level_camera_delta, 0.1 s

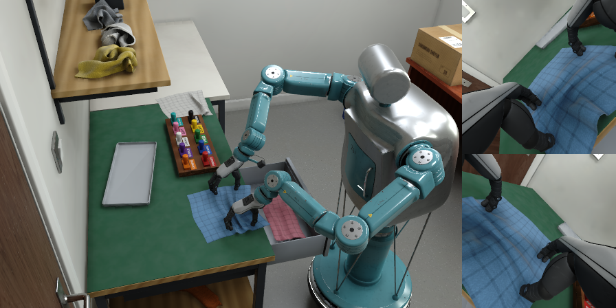R -7 1086 1199, 0 100 -1, -95 -1 -33, 66, tips 20 12 125, 21 91 125, 5 94 125. L 49 1087 1021, -1 100 0, 99 1 16, 62, tips 12 -11 124, 21 -88 126, 4 -88 125. Base. Camera 1901, 1 61 79, 100 -1 0

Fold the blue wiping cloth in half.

R503505503500500500510t497488499i500499500m500498500 L503504503500500500501t503503501i500502500m500503501 B456480500
